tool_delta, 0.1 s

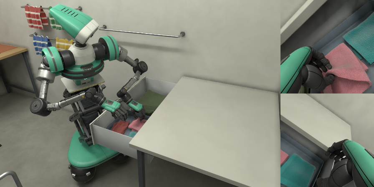R -143 739 1017, 30 95 3, 90 -27 -35, 60, tips 15 10 125, 21 84 126, 4 84 125, -12 85 121, -28 86 109. L -42 909 1216, 16 98 -8, -87 18 47, 14, tips 15 -32 124, 21 -61 125, 4 -62 125, -12 -62 122, -28 -64 109. Base. Camera 976, -2 50 87, 100 4 0

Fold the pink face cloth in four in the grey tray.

R500500500500500500501t500499500i500500500m500500500r500500500l500500500 L499507506495500499501t500500500i500499500m500500500r500500500l500500500 B500500500
